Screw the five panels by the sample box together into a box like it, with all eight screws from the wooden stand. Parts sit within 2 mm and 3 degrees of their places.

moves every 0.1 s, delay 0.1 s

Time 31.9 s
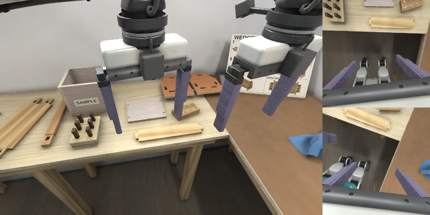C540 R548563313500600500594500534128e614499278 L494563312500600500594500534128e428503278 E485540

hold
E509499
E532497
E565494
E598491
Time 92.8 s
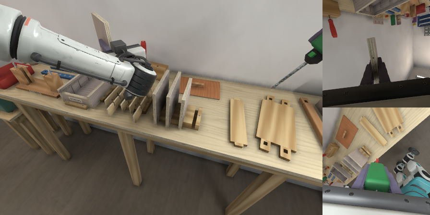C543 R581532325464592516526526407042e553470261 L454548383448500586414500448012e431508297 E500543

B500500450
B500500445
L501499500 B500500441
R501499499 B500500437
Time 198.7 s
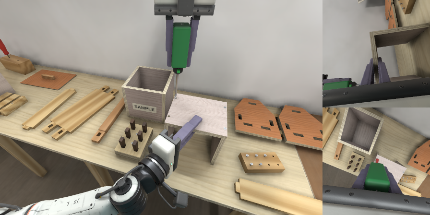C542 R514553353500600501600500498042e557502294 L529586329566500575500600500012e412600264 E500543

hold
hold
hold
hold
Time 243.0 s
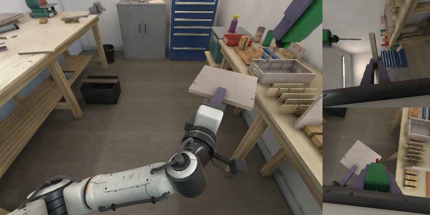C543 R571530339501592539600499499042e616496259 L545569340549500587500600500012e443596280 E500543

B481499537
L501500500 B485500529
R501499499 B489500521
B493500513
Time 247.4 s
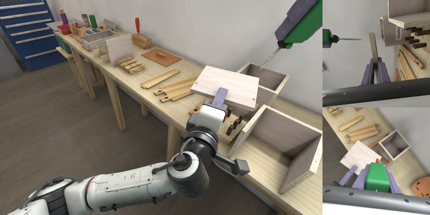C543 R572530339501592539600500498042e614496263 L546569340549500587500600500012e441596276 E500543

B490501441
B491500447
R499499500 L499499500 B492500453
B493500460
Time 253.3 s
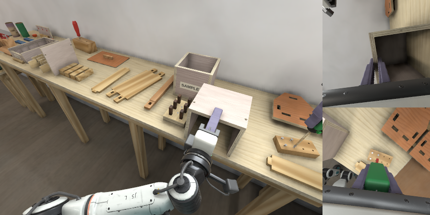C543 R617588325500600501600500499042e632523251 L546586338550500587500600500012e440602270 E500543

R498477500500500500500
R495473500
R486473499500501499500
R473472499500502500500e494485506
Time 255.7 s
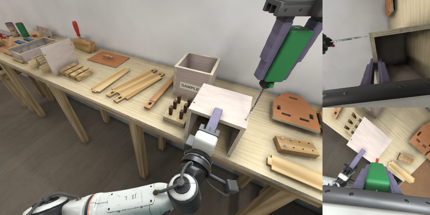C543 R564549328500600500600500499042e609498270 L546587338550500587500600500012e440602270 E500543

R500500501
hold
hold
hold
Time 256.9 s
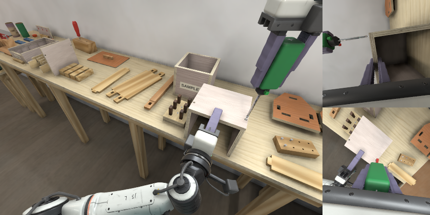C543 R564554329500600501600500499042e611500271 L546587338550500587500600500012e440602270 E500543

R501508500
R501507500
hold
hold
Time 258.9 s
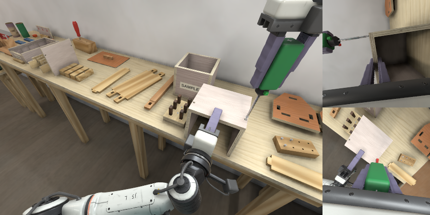C543 R564555328500600501600500500042e611501271 L546587338549500587500600500012e440602270 E500543

hold
R501512502
hold
R501512502500501500500
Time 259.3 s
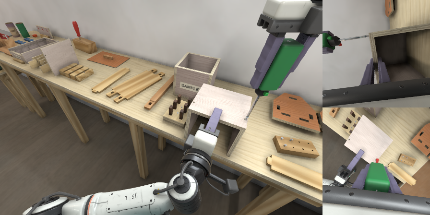C543 R564555328500600501600500500042e611501271 L546587338549500587500600500012e440602270 E500543

hold
R501512502
hold
R501512502
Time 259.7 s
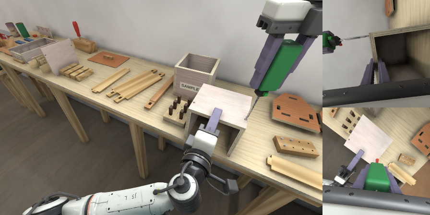C543 R564555328500600501600500500042e611501271 L546587338549500587500600500012e440602270 E500543

hold
R501512502
hold
hold
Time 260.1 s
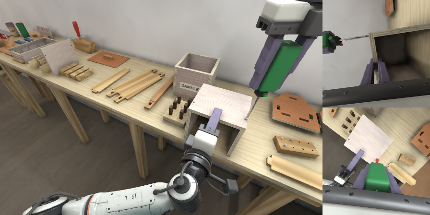C543 R564556328500600501600500500042e611501271 L546587338549500587500600500012e440602270 E500543

hold
hold
hold
R501511502
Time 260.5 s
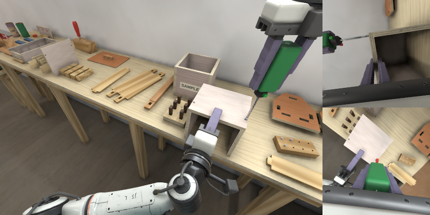C543 R564556328500600501600500500042e611501271 L546587338549500587500600500012e440602270 E500543

R501514502
R501516502
hold
R502517502
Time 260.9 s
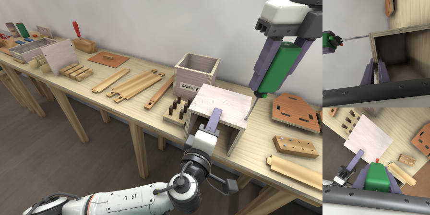C542 R564556328501600501600499500042e611501271 L546587338549500587500600500012e440602270 E500543

R502517502
R502517502
hold
R501518502
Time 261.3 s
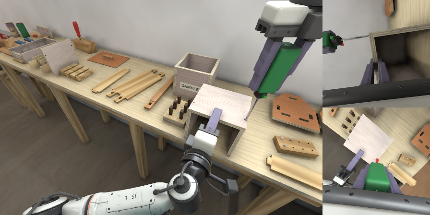C542 R564557328500600501600500500042e611502271 L546587338550500587500600500012e440602270 E500543

hold
hold
hold
R502518503
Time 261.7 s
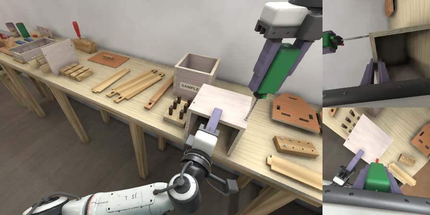C542 R564557328501600501600499500042e611502271 L546587338550500587500600500012e440602271 E500543

hold
hold
hold
R502518502
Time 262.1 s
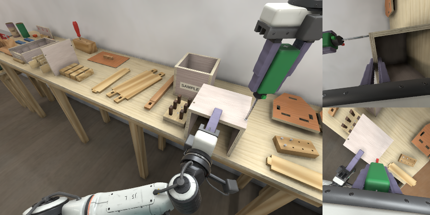C542 R564557328501600501600499501042e611502272 L546587338550500587500600500012e440602270 E500543

hold
R502518502
hold
hold
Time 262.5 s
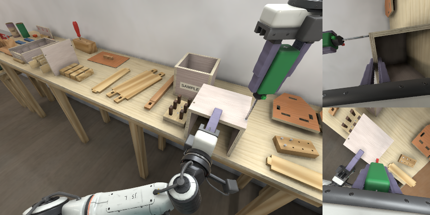C542 R564558328501600501600499502042e612502271 L546587338550500587500600500012e440602271 E500543

R502518503
hold
R502519502
hold
R502518502
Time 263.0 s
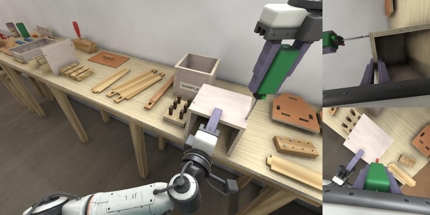C542 R564558328501600501600499502042e612502272 L546587338550500587500600500012e440602271 E500543

hold
hold
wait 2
R502504503
R505493502
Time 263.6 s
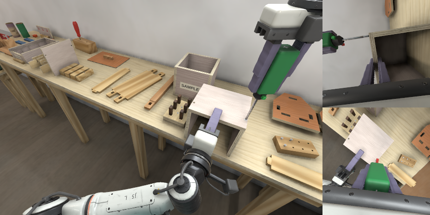C542 R564558328501600501600499502042e612502271 L546587338550500587500600500012e440602271 E500543

R520495502497503498500
R538504501496502495500
R546516500495502498500e514511492
R548522501495502502500e518516489
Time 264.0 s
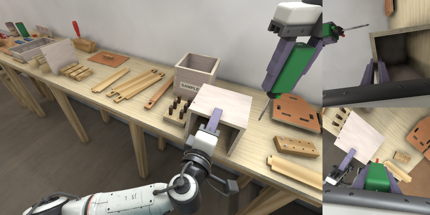C543 R572557328503600497600497498042e613503270 L546586337550500587500600500012e440602270 E500543

R548524502496501504500e519519488
R548524503499500504500e519519487
R549523505502499502500e518517485
R550522507504499500500e515515486
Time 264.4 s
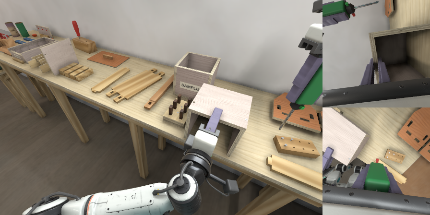C543 R594567328498600491600502496042e621511265 L546586337550500587500600500012e439602270 E500543

R548520508505499498500e513514486
R543519508506499497500e511513488
R531519506505499498500e508510491
R518519504
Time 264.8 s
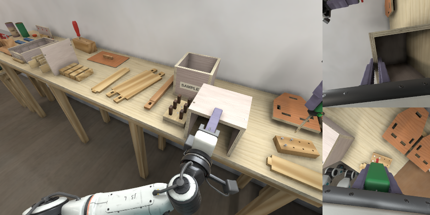C543 R616578332499600499600501498042e627518259 L546586337550500587500600500012e439602270 E500543

R507518502501500499500
R501516501
R499509501
R500503501
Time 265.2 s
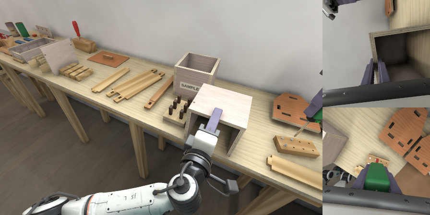C543 R619585332500600501600500498042e629521257 L546586337550500587500600500012e439602270 E500543

hold
hold
R499501499
R498503499500499500500
R499505500
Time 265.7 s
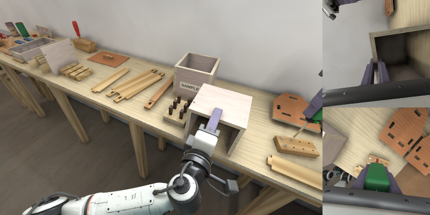C543 R619586332500600501600500498042e629521257 L546586337550500587500600500012e439602270 E500543

R500506500
R500507500
R500506500
R501506500
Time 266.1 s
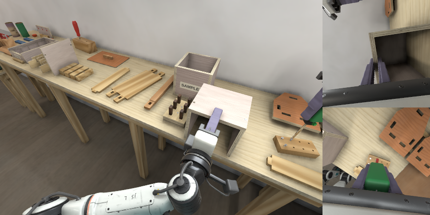C543 R619588332500600501600500499042e629522257 L546586337550500587500600500012e439602270 E500543

hold
hold
R501502500
R501493500
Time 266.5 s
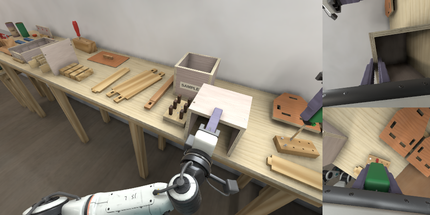C543 R619588332500600501600500499042e629522257 L546586338550500587500600500012e440602270 E500543

R500482500
R496473501
R490470501499500499500e494486505
R478468501498499499500e490482509
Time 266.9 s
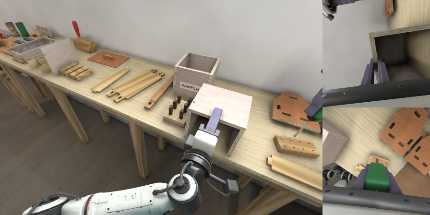C543 R619584332500600501600500499042e629521257 L546586337550500587500600500012e439602270 E500543

R467466501498499498500e488482510
R462466500498499498500e485480513
R460465501498499498500
R460465502499499498500
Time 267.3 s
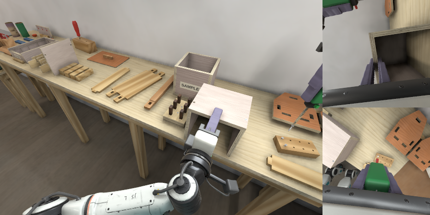C543 R605567332503600498600497501042e623512262 L546586337550500587500600500012e439602270 E500543

R459466503500499498500
R458469506502500498500
R456472509504502499500e475478513
R455477515507504499500
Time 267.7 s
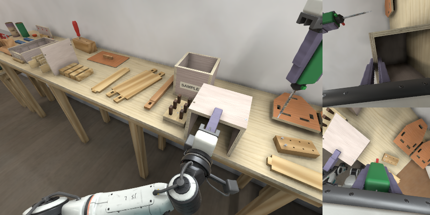C543 R587553334507600499600493501042e614504269 L546586337550500587500600500012e440602270 E500543

R454483519510505499500
R452489521511504499500
R450494520509503500500e472489514
R448498516503501502500e467492517
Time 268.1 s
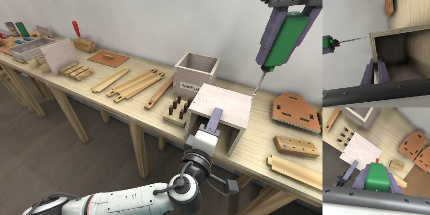C543 R566545341510599512599491494042e603496275 L546586337550500587500600500012e440602270 E500543

R447500511498499504500e463496520
R447502507494497505500e459501522
R449502504492496505500e457504521
R458503503492497504500e462506517
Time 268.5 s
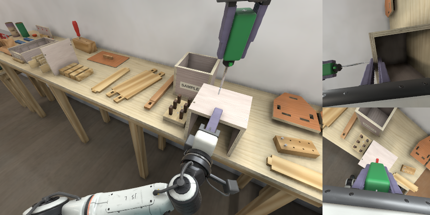C543 R543545347505599510600495495042e586494284 L546586337549500587500600500012e440602270 E500543

R469504502494497503500e471506512
R483507501
R494508500
R500505500
